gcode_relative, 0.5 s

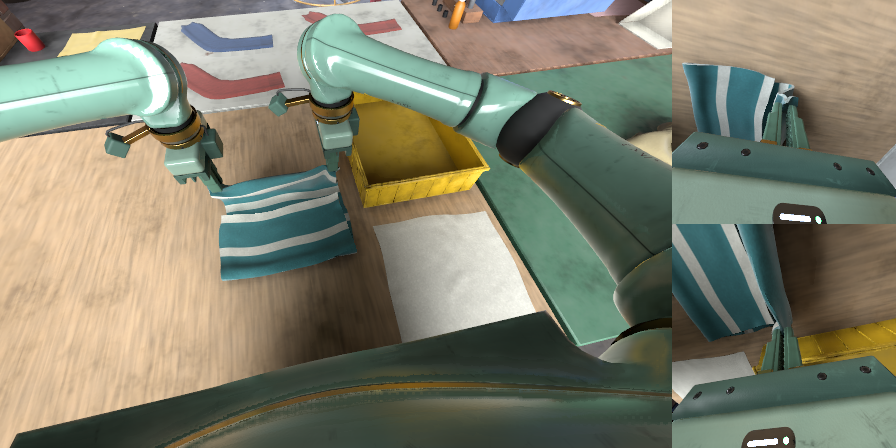R 519 -79 895, 1 1 -100, 100 0 1, 4. L 512 152 898, 4 0 -100, 100 -1 4, 8. Base. Camera 159 -13 1288, 48 -10 -87, -20 -98 0

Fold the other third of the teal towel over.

T1 G91 G1 X-53.7 Y-0.8 Z-3.1 A0.0 B-12.2 C0.0 S0.0
T2 G91 G1 X-57.9 Y0.9 Z-3.5 A0.0 B-11.4 C-0.4 S4.3
